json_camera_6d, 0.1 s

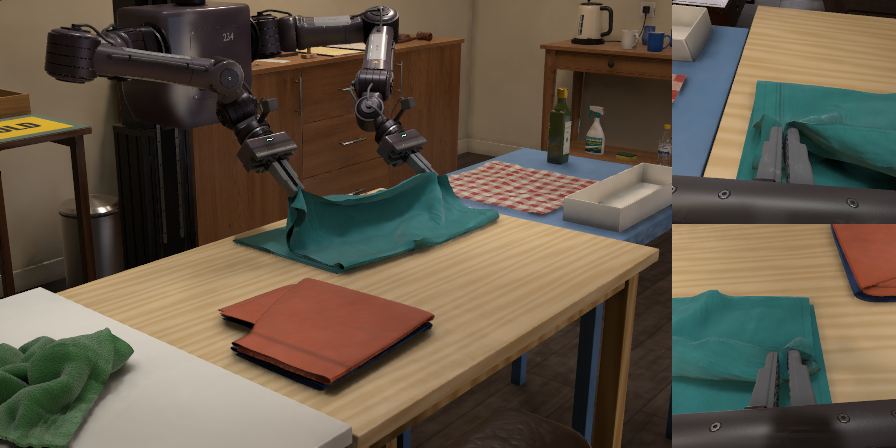R -81 -69 1735, 57 77 -28, -66 23 -71, 9. L 208 -106 1965, 62 70 -35, -66 23 -71, 3. Base. Camera 582, -1 -95 -30
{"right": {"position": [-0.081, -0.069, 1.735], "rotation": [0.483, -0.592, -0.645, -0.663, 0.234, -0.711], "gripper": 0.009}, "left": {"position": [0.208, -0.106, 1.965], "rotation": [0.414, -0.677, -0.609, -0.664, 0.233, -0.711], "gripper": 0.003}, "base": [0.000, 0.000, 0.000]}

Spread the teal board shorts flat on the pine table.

{"right": {"position": [-0.097, -0.053, 1.754], "rotation": [0.483, -0.592, -0.645, -0.664, 0.234, -0.711], "gripper": 0.005}, "left": {"position": [0.199, -0.096, 1.976], "rotation": [0.397, -0.694, -0.600, -0.664, 0.234, -0.710], "gripper": 0.000}, "base": [0.000, 0.000, 0.000]}
